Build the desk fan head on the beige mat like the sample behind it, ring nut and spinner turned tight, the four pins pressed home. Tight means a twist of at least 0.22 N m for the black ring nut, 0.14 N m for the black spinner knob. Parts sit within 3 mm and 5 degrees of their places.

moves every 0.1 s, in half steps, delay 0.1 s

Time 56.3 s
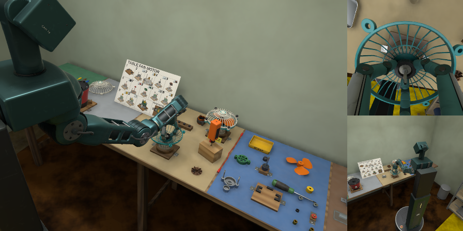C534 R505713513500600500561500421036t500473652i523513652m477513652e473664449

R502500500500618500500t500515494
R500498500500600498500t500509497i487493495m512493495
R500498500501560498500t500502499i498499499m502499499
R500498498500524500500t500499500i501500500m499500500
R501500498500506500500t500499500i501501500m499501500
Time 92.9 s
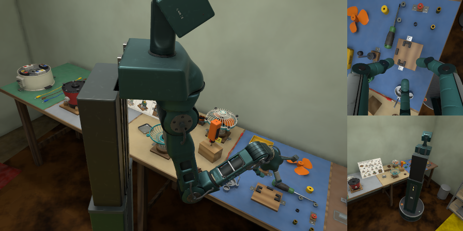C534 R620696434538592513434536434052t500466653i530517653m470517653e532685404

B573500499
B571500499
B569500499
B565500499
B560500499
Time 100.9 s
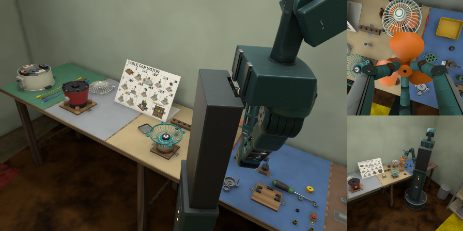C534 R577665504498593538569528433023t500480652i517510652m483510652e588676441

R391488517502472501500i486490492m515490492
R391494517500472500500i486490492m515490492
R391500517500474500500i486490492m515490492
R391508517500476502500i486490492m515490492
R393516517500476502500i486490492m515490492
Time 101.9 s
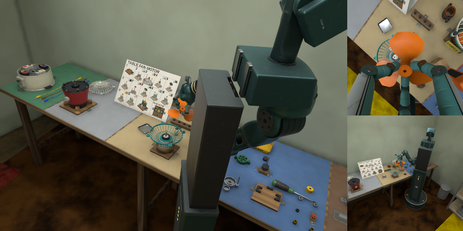C534 R521670511483593531592527470023t500480652i517510652m483510652e564670447

R438578508474490484500i486490492m515490492
R456580506471492482500i486490492m515490492
R474572504474496484500i486490492m515490492
R488560503478498487500i486490492m515490492
R496544501486500491500i486490493m515490492
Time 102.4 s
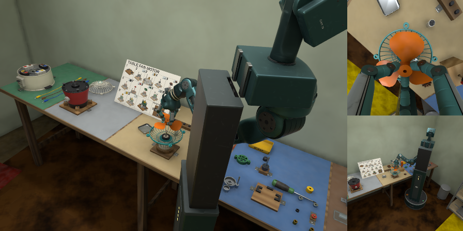C534 R506690513495600508596507475023t500480652i517510652m483510652e555663452

R500532500492500494500i486490493m515490492
R500518500i486490493m515490492
R500506500i486490492m515490492
Ri486490492m515490492
Ri486490492m515490492
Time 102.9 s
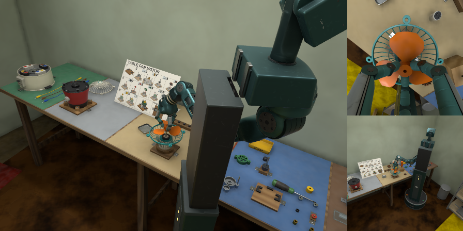C534 R505697513500600501597500475023t500480652i517510652m483510652e553661454

Ri486490492m515490492
R502500500499500502500i486490492m515490492
R502502500499500504500i486489492m515490492
R502506500i486489492m514490492
R500510500i486489492m514490492
R500512500i486489492m514490492
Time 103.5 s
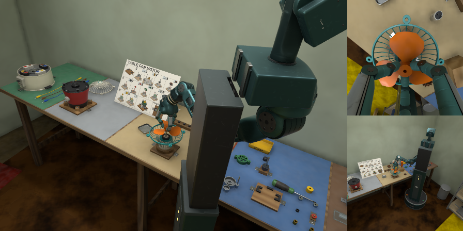C534 R506698513498600500597502475023t500480652i517510652m483510652e554662453

R500512500i487489492m514490492
R500510500i487489492m514490492
R500510500i487489492m514490492
R500510500i487489492m514490492
R500510498i487489493m514490492
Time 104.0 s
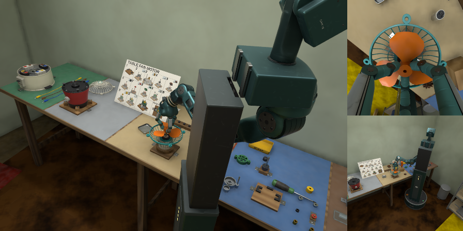C534 R506701513498600500597502475023t500480652i517510652m483510652e554662453

R500512498i487489493m514490492
R500512500i487489493m514490492
R502512500i487489492m514490492
R502510500i487489492m514490492
R500510500i487489492m514490492
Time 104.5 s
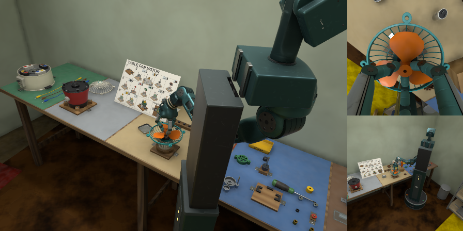C534 R506704513498600500597502475023t500480652i517510652m483510652e555663452

R500512500i487489493m514490492
R500512498i487489493m514490492
R501510498i487489493m514490492
R502506500i487489492m514490492
Ri487489492m514490492
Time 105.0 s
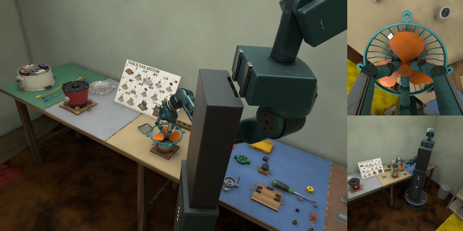C534 R506707513498600500597502475023t500480652i517510652m483510652e555664452

Ri487489492m514490492
Ri487489493m514490492
Rt500510496i490492495m511492495
Rt500503499i497497499m504497499
Rt500499500i501500500m499500500
Rt500499500
Rt500499500i501501500m499501500
R500502500t500498500i502501500m498501500
Rt500495500i506503500m495503500
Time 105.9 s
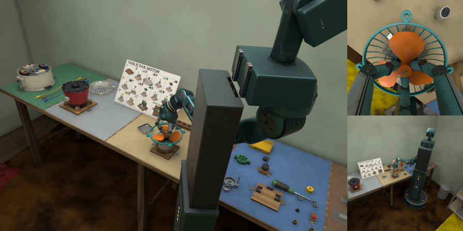C534 R506707513498600500597502475028t500477652i519511653m481511652e555664452

Rt500491500i508505500m492504500
Rt500493500
hold
hold
hold
hold
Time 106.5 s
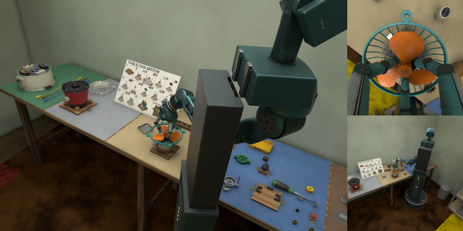C534 R506707513498600500597502475046t500469652i527516653m473515652e555664452

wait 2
R500498500
R500496500
R500484500
R500470500
R500452500505500503500
R504440499510498506500
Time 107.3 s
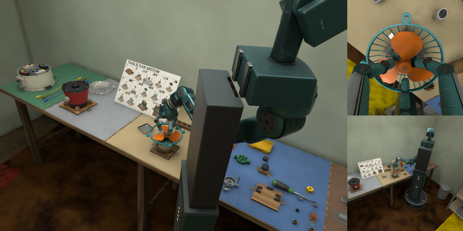C534 R506703513498600501597502475046t500469652i527516653m473515652e555663452

R515432501519496510500
R526428506526496514500
R544428514532498515500
R565434522532500515500
R580442527529502512500
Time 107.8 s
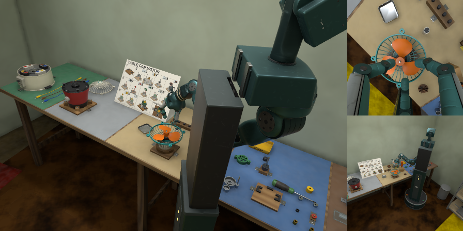C534 R512684515487597522596518479046t500469652i527516653m473515652e559667449

R591450528524506507500
R597458529517508502500
R600466524510508498500
R605472521505508495500
R607478518504510493500
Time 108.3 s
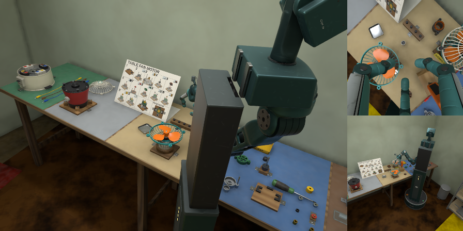C534 R537672523485591539594525478046t500469652i527516653m473515652e571670449

R608486514503510493500
R609490510503510493500
R610494503503510493500
R611498499500512492500
R610504495498512492500
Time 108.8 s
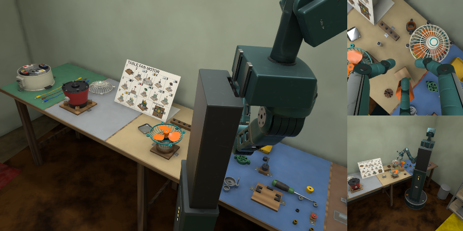C534 R565669525493590542593521470046t500469652i527516653m473515652e584670451

R609506493498510492500
R608512487500510492500
R609516483498512492500
R606522477498512492500
R603524476499512494500
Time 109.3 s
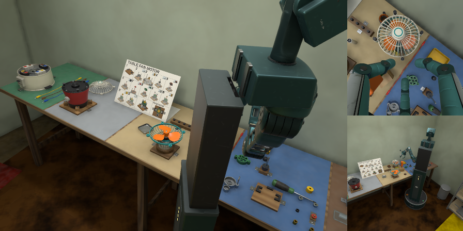C534 R594672522503591542591514461046t500469652i527516653m473515652e596671449

R600532471498510492500
R599538467496510493500
R592546464496510493500
R588554463499510494500
R580564463499508494500
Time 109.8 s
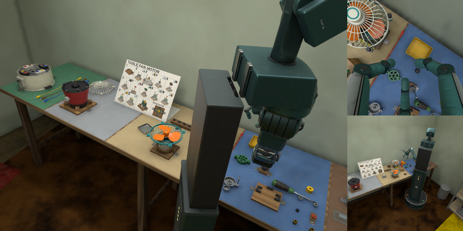C534 R620682514512591539587509452046t500469652i527516653m473515652e604674441

R573572462496506493500
R564582465490504494500
R555590471487500499500
R544596475482498502500
R533596482479496505500
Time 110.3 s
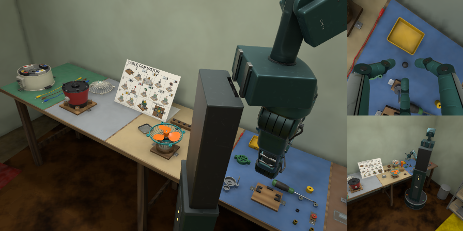C534 R638703505516593532586503449046t500469652i527516653m473515652e607678431

R522590489479494507500
R513578493481492506500
R505560497485492506500
R502540500489494505500
R500522500
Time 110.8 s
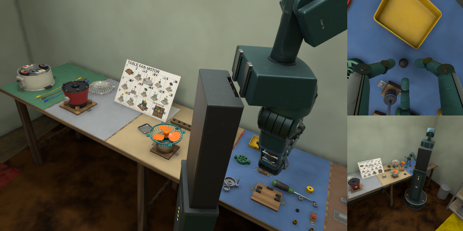C534 R642724502509598517589500455046t500469652i527516653m473515652e611675433

hold
hold
hold
hold
R500506500496500501500
R500514500493500504500
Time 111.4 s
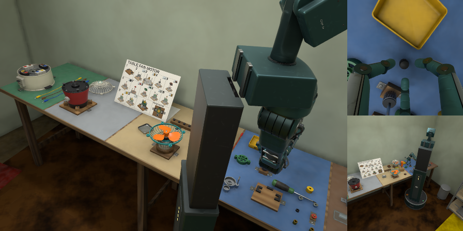C534 R642725502508598515589499455046t500469652i527516653m473516652e611675434

R502522501489500507500
R502526501485500508500
R502528501485500508500
R502526501487502507500t500503500i497498500m502499500
R502518500491502506500t500508500i492496500m507496500
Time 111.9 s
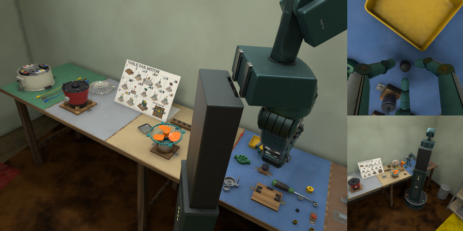C534 R642731502503600505589500455046t500469652i527516653m473516652e615671440

R500510500495500503500t500512500i489494500m510494500
R500506500t500512500i490494500m510494500
R500502500498500500500t500503499i496498498m504498498
Rt500506497i490494495m509495496
Rt500511495i485491492m514492493
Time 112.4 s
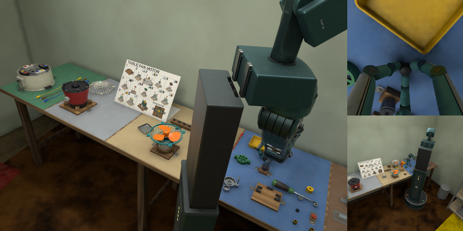C534 R642734502500600500589500455023t500481653i517510653m482510653e617668443

Rt500513494i484491492m515491492
Rt500512495
R500498500
R502486500502500500500
R503472497503500497500
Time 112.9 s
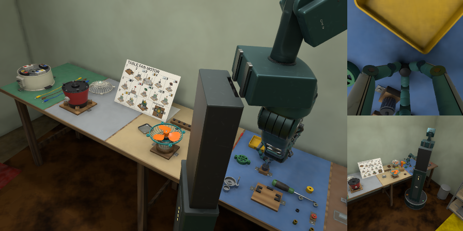C534 R642734502500600500589500455020t500482652i516509651m484509651e617667443

R509458494511500493500
R512448491520502489500
R509432496527500485500
R499420506528494481500
R479416525528488481500
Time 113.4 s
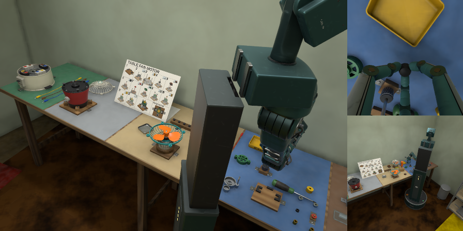C534 R644722502507599513589499454020t500482652i516509651m484509651e613673436

R459420543525482484500
R439432555518476488500
R427444558510472491500
R419454558505470497500
R412460555502470500500
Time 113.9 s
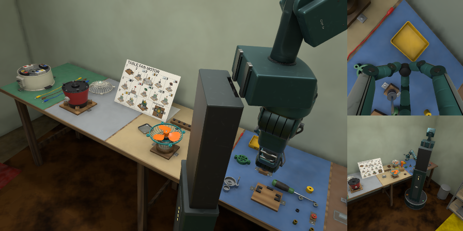C534 R633703513516593534595495470020t500482652i516509651m484509651e608675437

R405468551500470498500
R402472547500470498500
R399476544500470498500
R398480540500470498500
R397482534500470498500
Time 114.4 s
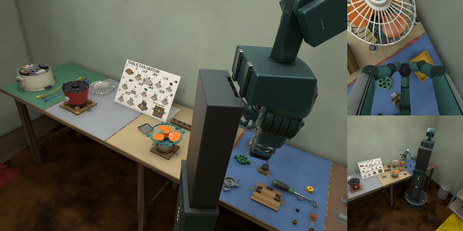C534 R608694526508592537600493497020t500482652i516509651m484509651e601670448

R394484531500470500500
R393486525500470500500
R392488521500470498500
R391490517501472498500
R388492514502472500500
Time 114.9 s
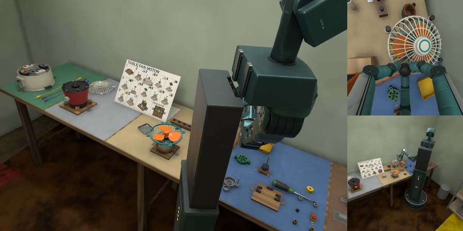C534 R580691534499593538597491523020t500482652i516509651m484509651e590665457

R387494508500470500500
R390494503500470498500
R390496497500472498500
R390498493502472500500
R388500487502472500500i486491493m514491493
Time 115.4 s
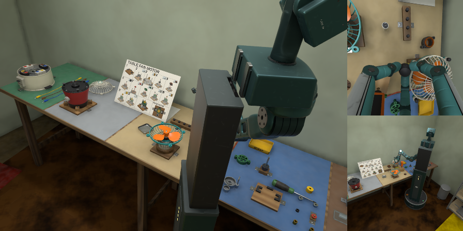C534 R551689535491593537587489547020t500482652i516509651m484509651e577660462

R391502480500472498500
R391504474495472497500i486491493m513491493
R394506469490472494500i486490492m513491492
R401510463484472491500i486490492m514491492
R412512459478474487500i486490492m513491492
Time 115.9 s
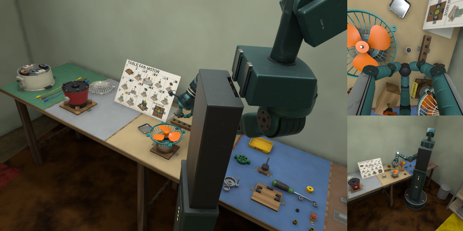C534 R522690530486594531572489568020t500482652i516509652m484509651e563654464

R426516454474478484500t500512494i486490492m513491493
R441520450474482484500i486490492m513491493
R466524452476486485500i486490492m513491493
R488526458478490487500i486490492m513491492
R501526471484494491500i486490492m513491493
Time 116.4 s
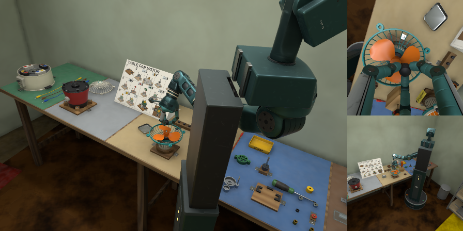C534 R505695517495600508557496582020t500482651i516509652m484509651e548639468

R509522484490498494500i486490492m513491493
R507514494i486490492m513491493
Ri486490492m513491493
Ri486490492m513491493
Ri486490492m513491493
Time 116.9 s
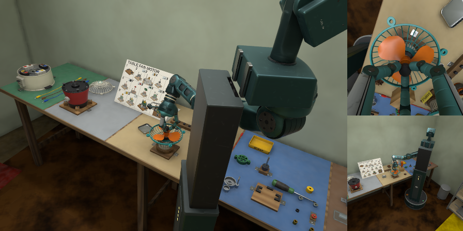C534 R505700513500600500555500584020t500482651i516509652m484509652e546635469

Ri486490492m513491493
R500502502i486490492m513491493
R500506502i486490492m513491493
R500508502i486490492m513491493
R500510500i486490492m513491493
R500508500i486490492m513490493
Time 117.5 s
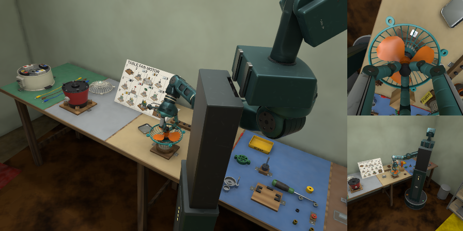C534 R505701513500600500555500584020t500482651i516509652m484509652e546634470

R500506500i486490492m513490493
R500504500i486490492m513490492
Ri487490492m513491492
Ri487490493m513491493
Ri487490493m513491493
R500502500500504500500t500514493i484488490m516489491
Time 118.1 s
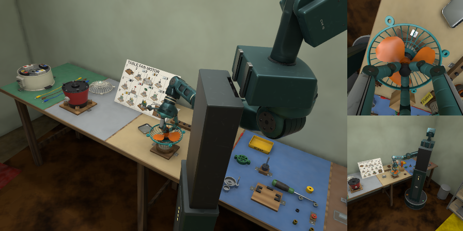C534 R505702513500600500555500584019t500482652i515509652m484509651e546633470

R500502502500524500500t500519490i478485486m522486486
R500502502500544500500t500520489i477485485m522485485
R500500500500556500500i478485485m522485485
R500500500500564500500i478485485m522485485
R500500500500584500500i478485485m522485485
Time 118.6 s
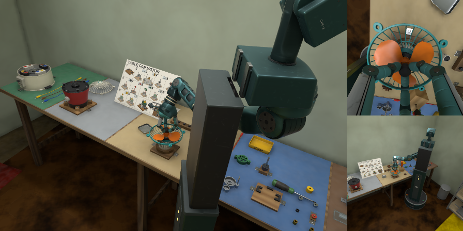C534 R505702513501600500578499562019t500482651i515509651m485509651e549644466

R500500500500604502500i478485485m522485485
R500500500500614502500i478485485m522485485
R500500500500616500500i478485485m522485485
R500500500500616500500i478484485m522485485
R500500500500604500500t500514493i484489491m516489491
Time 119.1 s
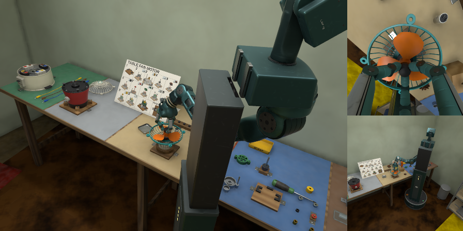C534 R505702513501600500596499473019t500482651i515509651m484509651e554661454

R500500500500566502500t500504498i495496498m505497498
R500500500500518500500t500499500i501500500m499500500
R500502500500458500500t500499500
R500502500500412500500t500499500i501501500m499501500
R500502500500390500500t500498500i501501500m498501500
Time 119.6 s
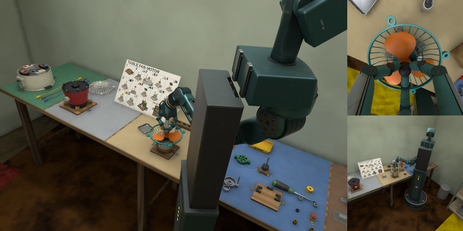C534 R506702513500600500590500455023t500480652i517510652m483510652e553664450

R500500500500386500500t500497500i503502500m497502500
R500498500500388500500t500497499
R500498500499392502500t500502501i498499501m502499501
R500498500499402502500t500503501
R500500502500412500500i496498500m503498500
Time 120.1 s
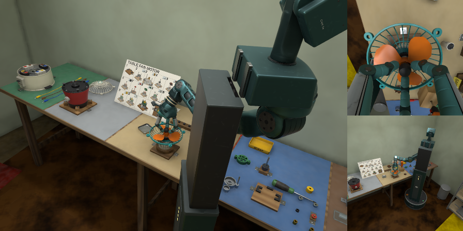C534 R506703513500600500586500550027t500478652i518511653m481511652e552651462

R500500500500428500500t500502499i497498499m503499499
R500498498500456500500t500510495i488493493m512493493
R500500498500492500500t500517491i479488486m521488487
R500500500500534500500
R500498498500564500500m518489489
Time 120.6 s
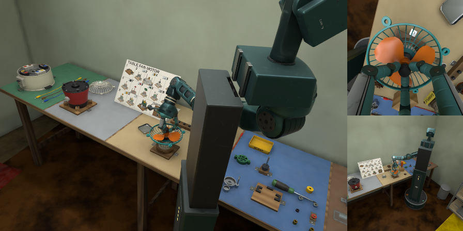C534 R506703513500600500561500579019t500481651i515508651m485509651e547637469

R500498498500580500500t500513494i484490491m515491492
R500498498500596500500
R500498498500608500500
R500498498502612500500t500514493i482489489m517490490
R500498498502614500500t500516492i480488487m519489488
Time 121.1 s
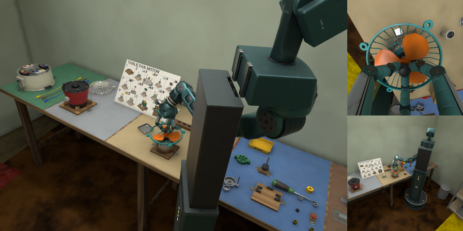C534 R506703513501600499600500509019t500481651i515508651m485509651e553656459

R498498500500614500500t500518491i477487485m521488486
R498498500500598502500t500511495i486492492m513492493
R498498500502558501500t500502499i498499499m502499499
R498498500502504500500t500499500i501500500m499500500
R499498502500446498500t500498500i501501500m499501500
